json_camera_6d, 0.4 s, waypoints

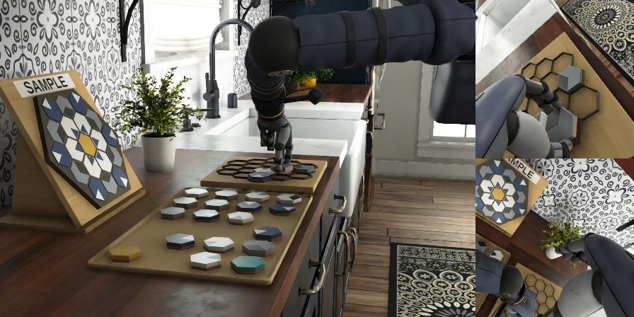R 92 -327 1295, 0 98 21, -96 -6 28, 96, tips 15 -12 123, 21 106 124, 4 106 125, -13 107 122, -28 104 102. L 101 12 1447, 0 98 21, -24 21 -95, 41, tips 15 -18 124, 24 -74 125, 7 -75 125, -10 -42 56, -22 -42 51. Camera 1283, 0 -98 -21
{"right": {"position": [0.092, -0.327, 1.295], "rotation": [-0.284, 0.202, -0.937, -0.959, -0.057, 0.278], "gripper": 0.096, "thumb": [0.015, -0.012, 0.123], "index": [0.021, 0.106, 0.124], "middle": [0.004, 0.106, 0.125], "ring": [-0.013, 0.107, 0.122], "little": [-0.028, 0.104, 0.102]}, "left": {"position": [0.101, 0.012, 1.447], "rotation": [0.970, 0.050, -0.239, -0.244, 0.206, -0.948], "gripper": 0.041, "thumb": [0.015, -0.018, 0.124], "index": [0.024, -0.074, 0.125], "middle": [0.007, -0.075, 0.125], "ring": [-0.010, -0.042, 0.056], "little": [-0.022, -0.042, 0.051]}}

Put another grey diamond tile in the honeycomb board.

{"right": {"position": [0.092, -0.327, 1.295], "rotation": [-0.283, 0.202, -0.937, -0.959, -0.057, 0.278], "gripper": 0.096, "thumb": [0.015, -0.012, 0.123], "index": [0.021, 0.106, 0.124], "middle": [0.004, 0.106, 0.125], "ring": [-0.013, 0.107, 0.122], "little": [-0.028, 0.104, 0.102]}, "left": {"position": [0.099, 0.021, 1.450], "rotation": [0.970, 0.050, -0.237, -0.242, 0.207, -0.948], "gripper": 0.027, "thumb": [0.016, -0.030, 0.122], "index": [0.024, -0.068, 0.124], "middle": [0.006, -0.069, 0.123], "ring": [-0.011, -0.042, 0.056], "little": [-0.021, -0.041, 0.051]}}
